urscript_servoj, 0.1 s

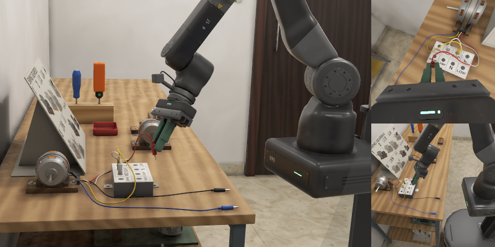R joints 21 39 106 72 27 -102, 495 -83 116, 53 26 -81, 32 -94 -10, 9. Torso joints 508. Camera 896 1153 484, -35 -91 -23, -94 35 4
servoj([0.3615, 0.6741, 1.8525, 1.2616, 0.4679, -1.7773])
rq_move(234)
set_torso([0.508])

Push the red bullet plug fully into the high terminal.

servoj([0.3914, 0.7191, 1.8512, 1.5208, 0.4947, -2.1052])
rq_move(255)
